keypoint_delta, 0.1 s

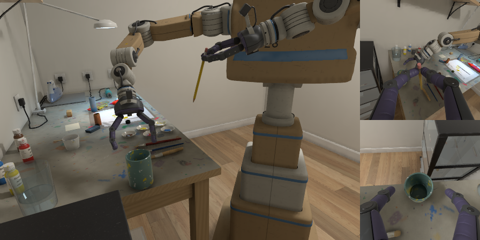R -153 291 607, 19 76 -62, -95 0 -30, 101, tips 0 -59 146, 0 59 147. L 72 51 630, -94 32 14, 6 -25 97, 1, tips 0 9 146, 0 -9 146. Camera 1185, -2 35 94, 100 5 0

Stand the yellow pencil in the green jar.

R504524492496500499505500501t500502500i500497500 L500500500500501496500499504t500486493i500521489
